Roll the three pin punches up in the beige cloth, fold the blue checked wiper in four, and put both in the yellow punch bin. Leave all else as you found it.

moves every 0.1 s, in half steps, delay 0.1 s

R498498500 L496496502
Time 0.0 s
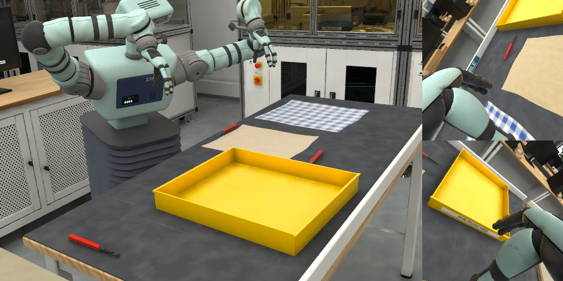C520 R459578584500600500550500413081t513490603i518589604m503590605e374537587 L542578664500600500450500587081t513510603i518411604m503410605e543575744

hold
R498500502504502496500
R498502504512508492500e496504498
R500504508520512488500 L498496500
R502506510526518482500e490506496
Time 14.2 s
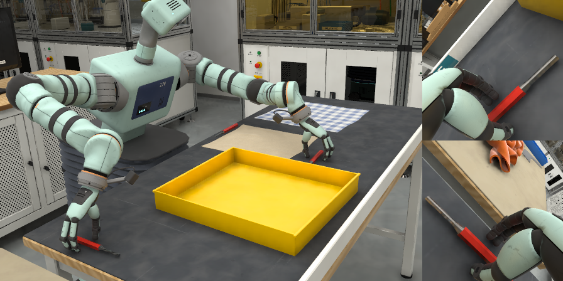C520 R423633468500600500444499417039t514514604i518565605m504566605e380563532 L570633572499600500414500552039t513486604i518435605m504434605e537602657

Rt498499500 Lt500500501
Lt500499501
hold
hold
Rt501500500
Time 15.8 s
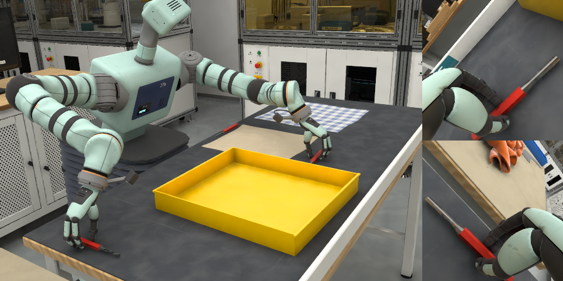C520 R423632468499600500444499417016t513523605i518552605m504552605e380563532 L570632572499600500414499552014t513474605i518448605m504448605e537602657

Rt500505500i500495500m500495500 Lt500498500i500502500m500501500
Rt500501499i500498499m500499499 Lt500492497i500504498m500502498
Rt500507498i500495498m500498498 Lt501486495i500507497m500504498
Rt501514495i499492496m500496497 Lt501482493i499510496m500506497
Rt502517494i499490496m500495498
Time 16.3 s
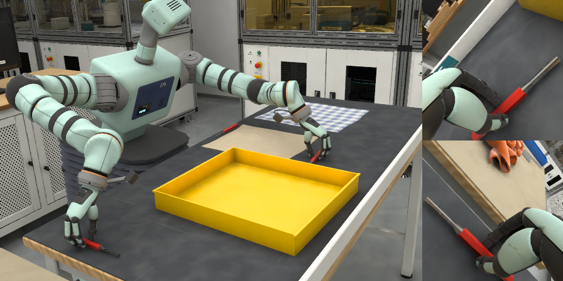C520 R423632468499600500444499417011t513525605i518548605m504549605e380563532 L570632572499600500414499552009t513472605i518450605m503450605e537602657

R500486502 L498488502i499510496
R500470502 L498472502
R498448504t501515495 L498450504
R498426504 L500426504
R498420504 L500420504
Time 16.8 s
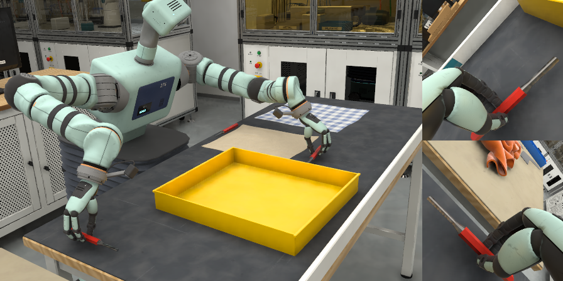C520 R423627468500600500444499417009t513527604i517548605m503548605e378563533 L570627571499600500414499552003t513468603i517453604m503451605e537599656

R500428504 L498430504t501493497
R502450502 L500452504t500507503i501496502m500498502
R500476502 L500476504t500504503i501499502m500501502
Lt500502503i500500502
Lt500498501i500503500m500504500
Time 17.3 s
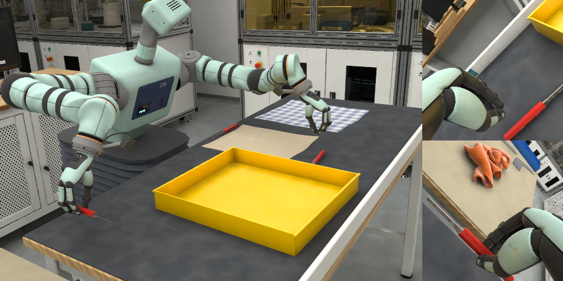C520 R423612468500600500444499417009t513527604i517548605m503549605e376562534 L570612572499600500414499552000t512466603i518453605m503454605e537592654

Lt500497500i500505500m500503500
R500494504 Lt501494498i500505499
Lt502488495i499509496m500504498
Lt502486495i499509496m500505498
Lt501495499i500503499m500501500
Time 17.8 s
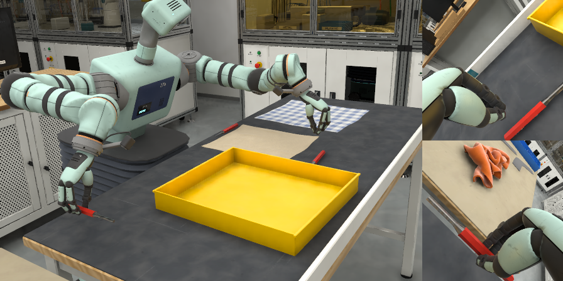C520 R423612468499600500444499417009t513527604i517548605m503549605e376562534 L570612572499600500414499552000t512463604i518457605m503458605e537592654

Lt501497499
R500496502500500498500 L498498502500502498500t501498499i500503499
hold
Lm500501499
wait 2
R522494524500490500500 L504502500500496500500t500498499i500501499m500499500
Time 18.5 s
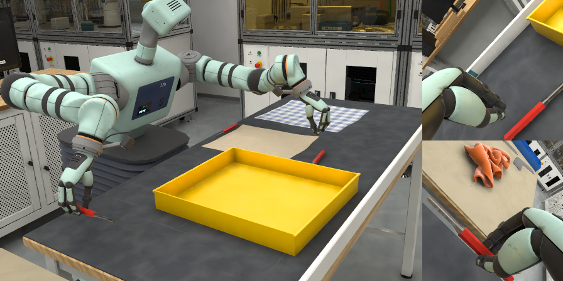C520 R423613468500600500444500417009t513527604i517548605m503549605e376562534 L570613571500600500415500552000t512464604i519457605m503458605e537592654

R548494546500478500500 L506506496t500508501i500492501m500491501
R564494562500470500500 L504502498498498500500t500519501i501482501m499481501
R574496570500464500500 L500498502498498500500t500523500i500481500m500479500
R578496572500464500500 Lt500517500i499485499
R578496574502464500500
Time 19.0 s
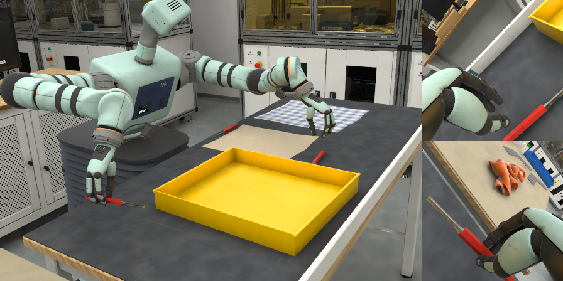C520 R436612480500600499462499407009t513527604i517548605m503549605e376562534 L571614570500600500413500550023t512478605i519442606m503442606e537592653

R578496574502462500500
R580496574502462500500
R580496572502464500500
R580494572500464500500e550480490
R578494574500462498500e554478492
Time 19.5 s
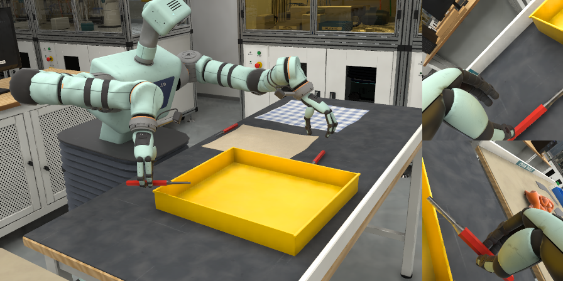C520 R458613499500600500496500400009t513527604i517548605m503549605e384559532 L571614570500600500413500550040t512487605i518435605m503435605e537592653

R578494574502462498500
R578496574502464500500
R580498574500464500500
R580496572500462498500
R578496572502462498500
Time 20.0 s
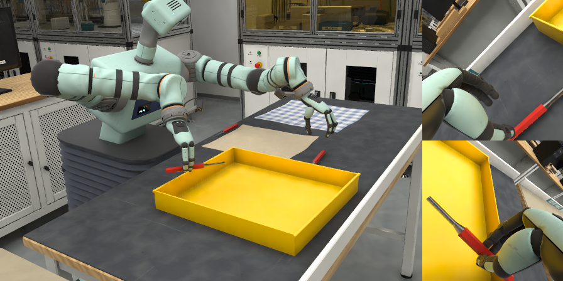C520 R480612519499600500530500405009t513527604i517548605m503549605e399554530 L571614570500600500413500550040t512487605i518435605m503435605e536592653

R578494574502464498500e572488504
R578494574500464500500e578488508
R580496574500462500500e576492510
R580496572500462498500
R578496572500462498500
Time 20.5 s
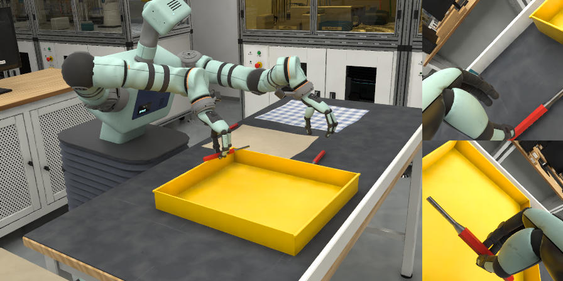C520 R501612538499600500560500420009t513527604i517548605m503549605e418551532 L571614570500600500413500550040t512487605i518435605m503435605e537592653

R578494572500464498500
R568496564500468498500
R554496550502474498500
R530496530502484498500
hold
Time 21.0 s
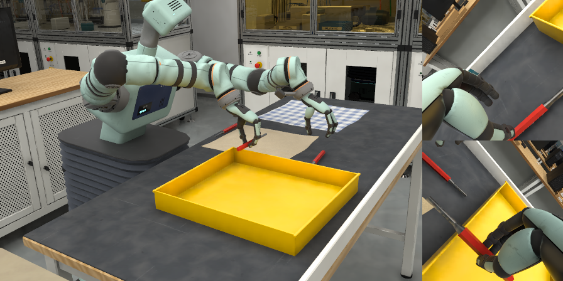C520 R520612555499600500582501442009t513527604i517548605m503549605e435552536 L571614570500600500413500550040t512487605i518435605m503435605e537592653

hold
hold
R500496502
Rt500514495i500489496m500494497
L498510502
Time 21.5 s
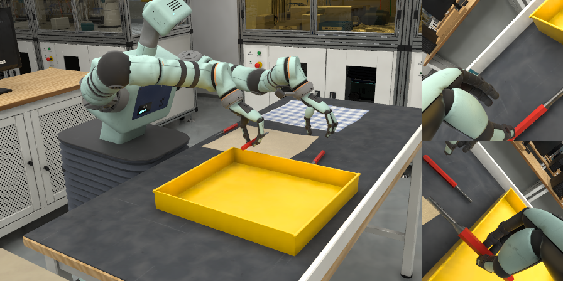C520 R522612556500600500583500444009t513527604i517548605m503549605e436553536 L571614570500600500413500550040t512487605i518435605m503435605e537592653

L496534502
L496556502
L498568502
L498562504
L498544504
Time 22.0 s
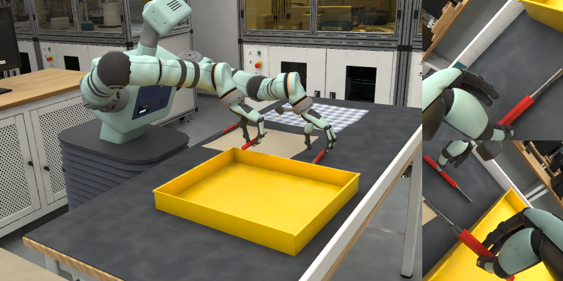C520 R522612556500600500583500444009t512526604i518547605m503548605e436553536 L571627570500600500413500550040t512487605i518435605m503435605e536598654

Rt502515495i499491496 L498522504500500500500
L498506504
L498498502
hold
hold
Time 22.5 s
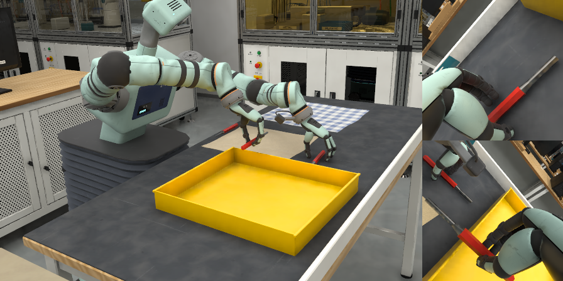C520 R522612556500600500583500444009t512527604i517548605m503548605e436553536 L571632570500600500413500550040t512487605i518435605m503435605e536602655

hold
hold
L496494502
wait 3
Lt501493500i500505500m500505500
hold
Lt500493500i500505500
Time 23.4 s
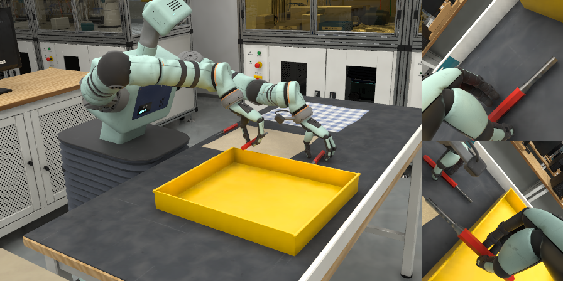C520 R522612556500600500583500444009t512527604i517548605m503548605e436553536 L571632570500600500413500550035t513484605i518437605m503437605e536602655

Lt500494500i500505500m500505500
Lt500495500i500505500
Lt500495500i500505500m500505500
Lt500495500i500505500m500505500
Lt500495500i500505500m500505500
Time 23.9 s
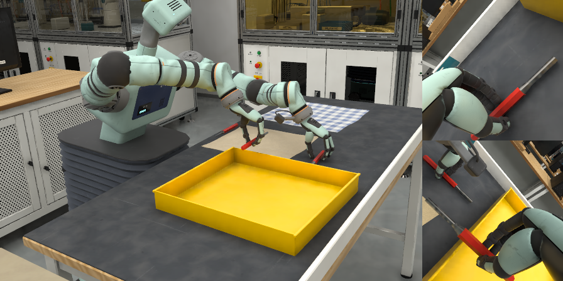C520 R522612556500600500583500444009t512527604i517548605m503548605e436553536 L571632570500600500413500550019t513476605i518444605m503444605e536602655

Lt500495500i500505500m500505500
Lt500495500i500505500m500505500
Lt500498500m501500500
Lt500493498i500503499m500501499
Lt501487495i499506497m500503498
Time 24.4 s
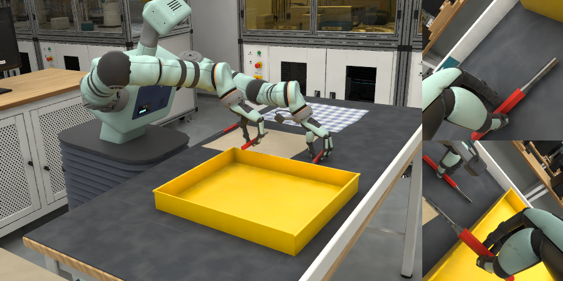C520 R522612556500600500583500444009t512527604i517548605m503548605e436553536 L571632570500600500413500550011t513472605i518449606m503448605e536602655

Lt502482493i499510496m500505498
L498488504t502484494
L498472504i500511496m501506498
L498448502t501485494
L498426502
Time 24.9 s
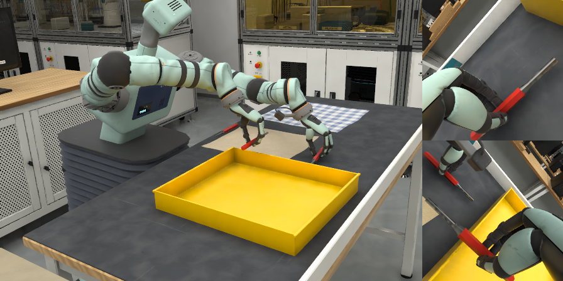C520 R522612556500600500583500444009t512527604i517548605m503548605e436553536 L571629570500600500413500550008t513470604i518449605m504449605e536601655

L498420504
L498428504
L498450504
L498476502
L498492502
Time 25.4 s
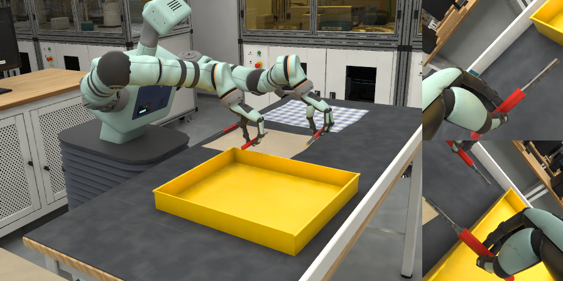C520 R522612556500600500583500444009t512527604i517548605m503548605e436553536 L571612570500600500413500550008t513470604i519450605m504449605e536592652

hold
hold
B497503500
B490510500
B480520500
B470529500
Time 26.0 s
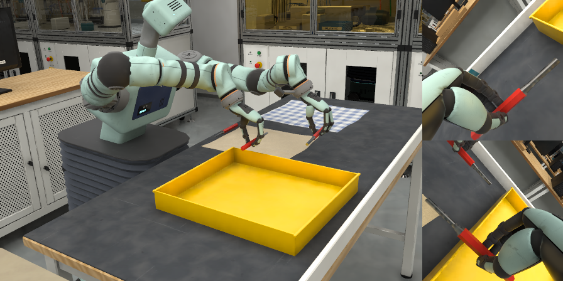C520 R521613558500600501583501444009t512527604i517548605m503548605e435553539 L570613572500600501413500550008t513470604i519450605m504449605e536592655

L496490514 B463536500
B459540500
B459540500
Lt502485494m500507497 B462537500
B468531500
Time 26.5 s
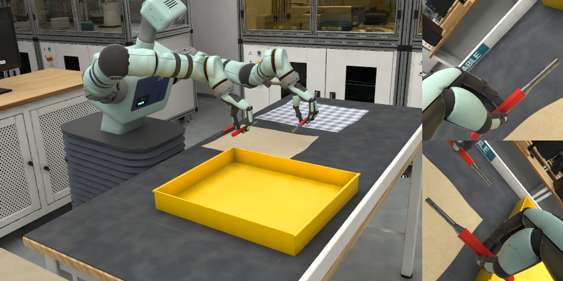C520 R516612586500600500583500444009t512527604i517548605m503548605e430553566 L565612600500600500413500550008t513470604i519450605m504449605e531592682

B477523500
B487513500
hold
hold
hold
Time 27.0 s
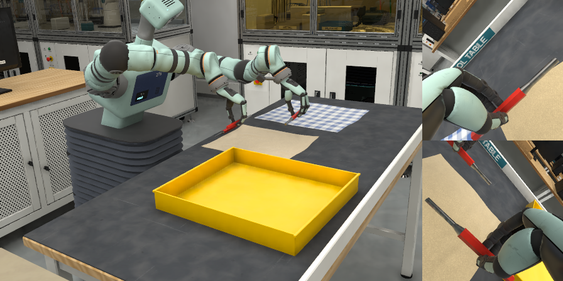C520 R514612601500600500583500444009t512527604i517548605m503548605e428553581 L563612615500600500413500550008t513470604i518450605m504449605e528592696

hold
hold
hold
hold
hold
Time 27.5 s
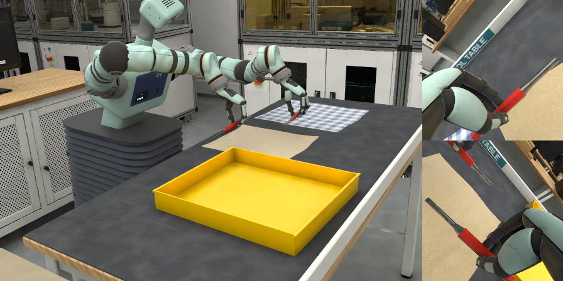C520 R513612600500600500583500444009t512527604i517548605m503548605e427553580 L562612615500600500413500550008t513470604i518450605m504449605e528592696

Le502488502
Le510466510
Le512450514
L498492504e510446512
Le504444508
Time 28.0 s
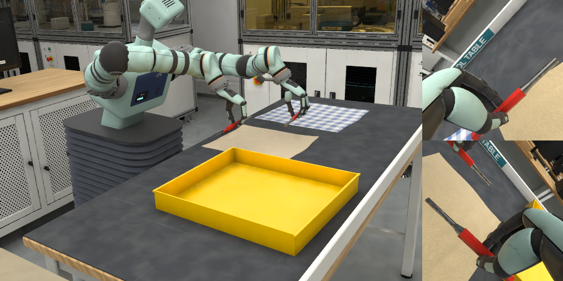C520 R513612600500600500583500444009t512527604i517548605m503548605e427553580 L562613614500600500413500550008t513470604i518450605m504449605e530585699

Le500446504
Le494446502
L496496504e490448496
Le486448494
Le484456490
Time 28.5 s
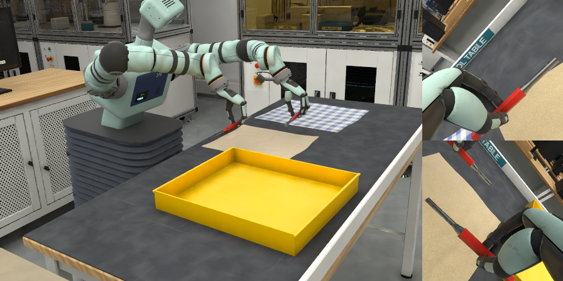C520 R513612600500600500583500444009t512527604i517548605m503548605e427553580 L562612614500600500413500550008t513470604i518450605m504449605e530569701

L500494502e486472490
Le492492490
hold
hold
R494494502 L492496506
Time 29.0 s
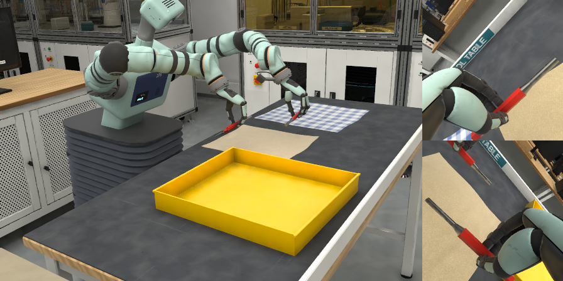C520 R514612600500600500583500444009t512527604i517548605m503548605e427553580 L563612614500600500413500550008t513470604i518450605m504449605e528562700

R474496498 L468496514500504500500
R450496494 L442496524500506500500
R430496492 L418496532500508500500
R420496490 L404496536500510500500
R426498492 L398496538500512500500e500470524
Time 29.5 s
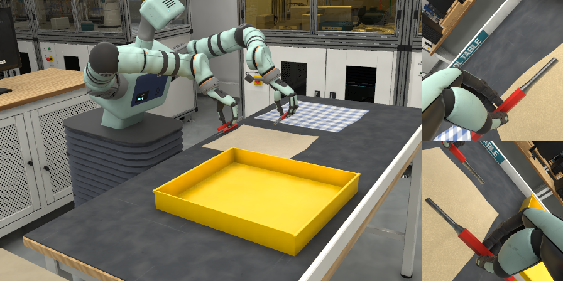C520 R504612599500600500583500444009t512527604i517548605m503548605e419553577 L551612618500600499415501553008t514470604i518450605m504449605e530557706

R442498494 L400500536502512502500t503485495e498472516
R468498498 L408516536502510502500e496486506
L418538532502508502500e498500496
L450562520
R500496502 L478578510500502502500
